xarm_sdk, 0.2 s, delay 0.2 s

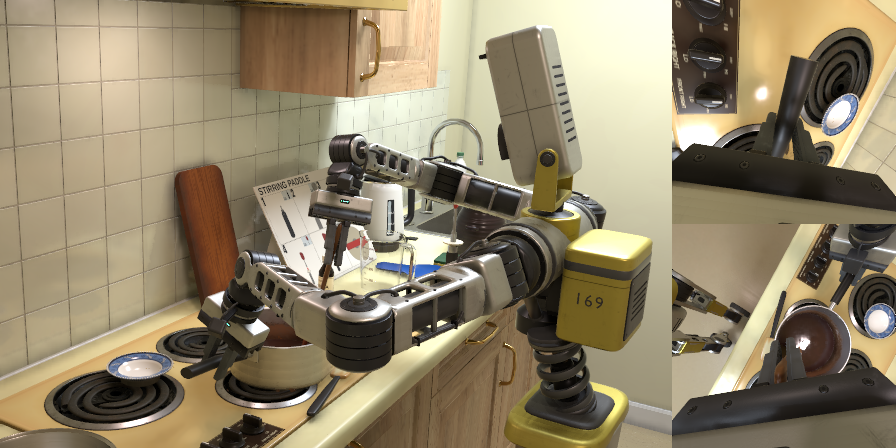R 389 158 244, -12 37 -92, 70 69 19, 8. L 465 402 93, 42 4 -91, 91 2 42, 23. Base. Camera -375 1341 673, 52 -81 -25, -83 -55 4
right.set_servo_cartesian([389.0, 157.7, 243.7, 168.6, -19.8, 138.2])
right.set_gripper_position(66)
left.set_servo_cartesian([465.5, 402.5, 92.6, 155.4, -1.5, 92.0])
left.set_gripper_position(177)
base.move(0.0, 0.0, 0.0)

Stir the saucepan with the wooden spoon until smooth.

right.set_servo_cartesian([389.1, 157.5, 243.8, 168.5, -19.8, 138.3])
right.set_gripper_position(0)
left.set_servo_cartesian([465.7, 402.2, 92.3, 155.4, -1.6, 92.2])
left.set_gripper_position(134)
base.move(-0.1, 0.0, 0.0)
